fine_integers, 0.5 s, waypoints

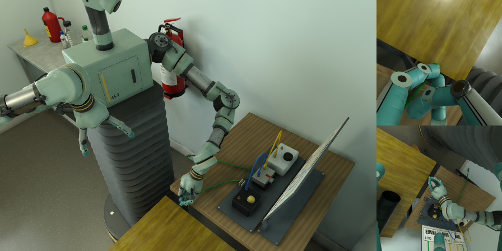R 338 -187 1277, -15 22 -96, -20 95 25, 142, tips 0 -82 147, 71 41 147, -71 41 147. L 434 -1 818, -11 -46 -88, -21 -86 48, 15, tips 0 -29 102, 7 -4 147, -8 -6 147. Base. Camera 1003 -361 1890, -58 43 -69, 63 78 -4
33849,-18681,127731,3280,-29750,-3625,14210,0,-8182,14668,7069,4080,14675,-7070,4080,14674,43404,-85,81802,26297,-3109,-778,1472,0,-2859,10220,658,-426,14685,-754,-602,14693,0,0,0

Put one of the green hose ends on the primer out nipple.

33870,-18689,127721,3280,-29749,-3629,14210,0,-8180,14669,7068,4079,14675,-7068,4079,14675,43416,-120,81813,26288,-3104,-767,1548,0,-2867,10213,866,-446,14639,-754,-502,14593,-5,8,4
